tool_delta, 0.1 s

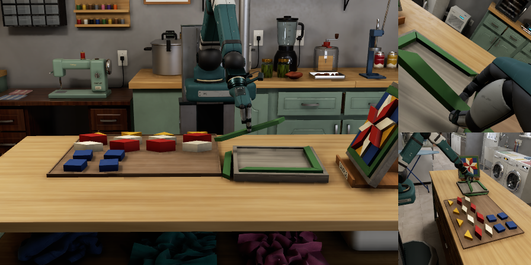R 161 394 1449, 18 98 -4, -7 -3 -100, 9, tips 15 30 124, 15 64 125, 7 44 64. Base. Camera 506, 0 27 96, 100 1 0

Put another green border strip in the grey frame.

R554470510502509500491t501507498i501494499m500500500
